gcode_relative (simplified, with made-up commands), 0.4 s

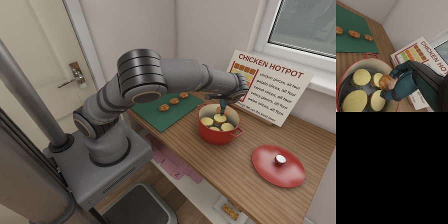R 494 -184 141, 0 1 -100, 87 49 0, 36, tips 13 13 105, 18 61 106, 4 63 105. Base. Camera -33 -431 625, 49 56 -67, 72 -69 -4

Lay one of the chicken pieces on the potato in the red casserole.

G91 G1 X3.1 Y-6.2 Z-12.6 A-0.3 B-0.1 C-0.3 S21.0
